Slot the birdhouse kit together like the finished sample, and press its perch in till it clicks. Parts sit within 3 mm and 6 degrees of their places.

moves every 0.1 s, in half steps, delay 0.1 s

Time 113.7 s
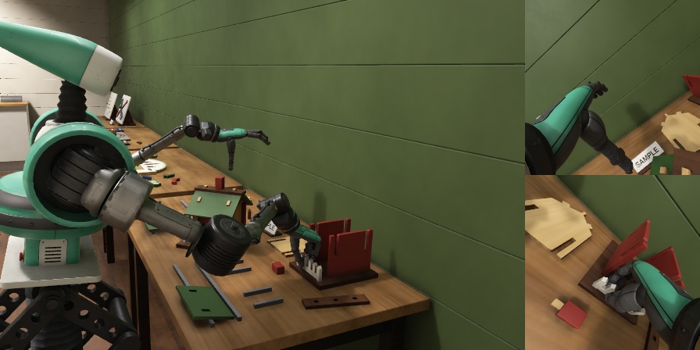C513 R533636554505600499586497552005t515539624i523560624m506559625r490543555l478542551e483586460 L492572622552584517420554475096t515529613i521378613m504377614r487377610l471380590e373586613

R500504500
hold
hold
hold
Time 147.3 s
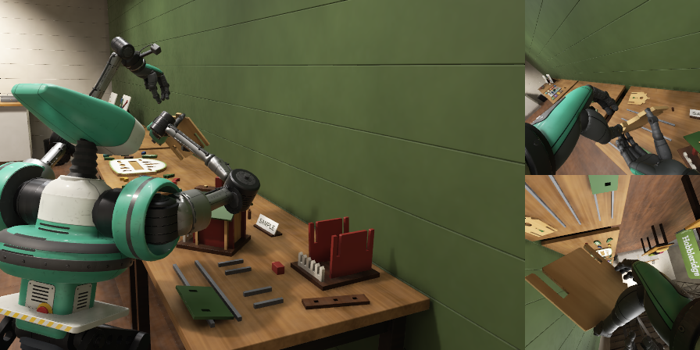C513 R421552646521477595434568531096t516483620i521612619m504615624r488607621l472604603e487583555 L414526642525595518476524406028t515475624i524432625m506432625r490460566l478461559e350557601

L509544502514490492500
L512544505
L510540508504498499500
L511540510
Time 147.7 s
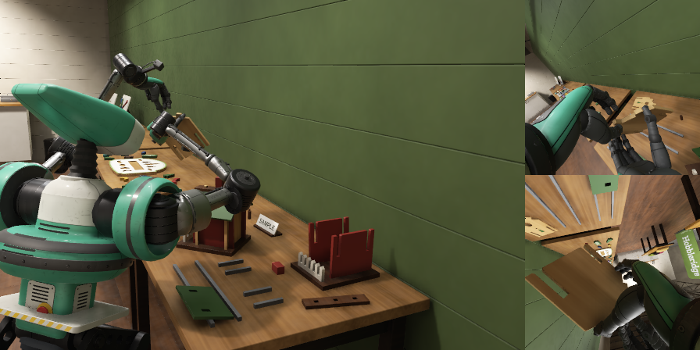C513 R421552646521477595434568531096t516483620i521612619m504615624r488607621l472604603e487583555 L416535644528592528484534407028t515475624i524432625m506432625r490460566l478461559e346567605

L511538512
L511534510
L508528508
L503516505
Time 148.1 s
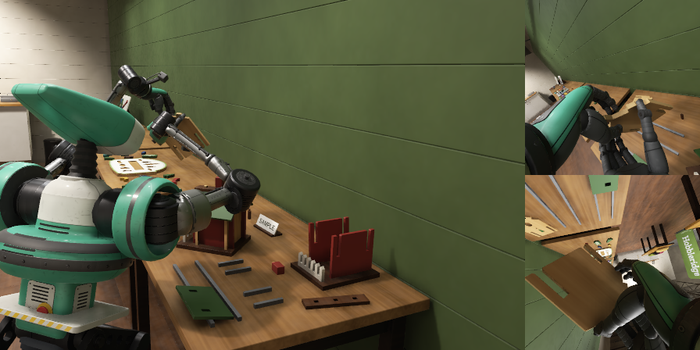C513 R421552646521477595434568531096t516483620i521612619m504615624r488607621l472604603e487583555 L419544646527592529484534407028t515475624i524432625m506432625r490460566l478461559e346573606

hold
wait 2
L501498498
Lt500497500i500503500m500503500
Rt495508502i500499501m502481503 Lt500495500i500505500m500505500
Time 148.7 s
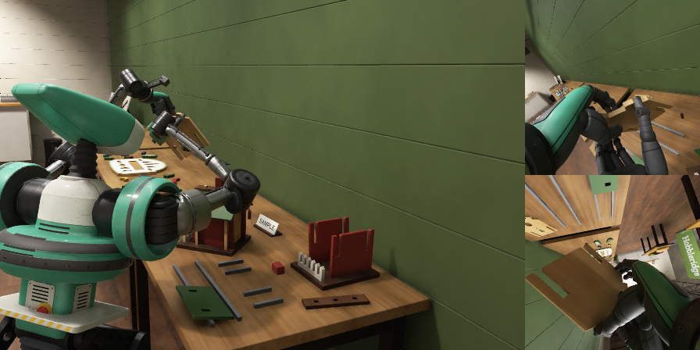C513 R421552646521477595434568531096t516483620i521612619m504615624r488607621l472604603e487583555 L419546647527592529484534407028t515475624i524432625m506432625r490460566l478461559e345574606

Li500505500m500505500
Lt500495500i500505500m500505500
Rm501480503 Lt500496500i500505500m500505500
Lt500496500i500505500m500505500
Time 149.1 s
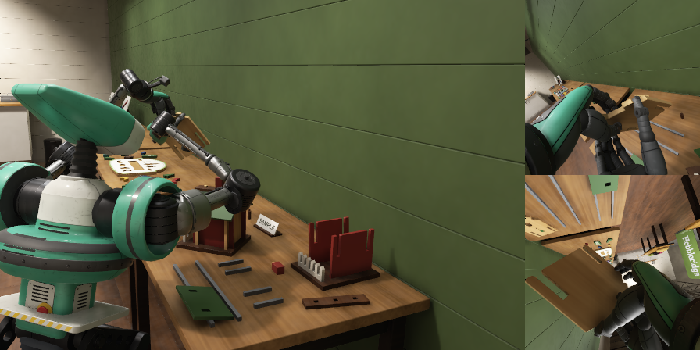C513 R421552646521477595434568531096t514483620i521612620m504615624r488607621l472604603e487583555 L419546647527592529484534407017t515470624i524437625m506437625r490460566l478461559e346574606

Lt500496500i500505500m500505500
Lt500496500i500506500m500505500
Lt499495500i500506500m500506500
Rt498509501i499500500m501481503 Lt500496499i499502499m500502499
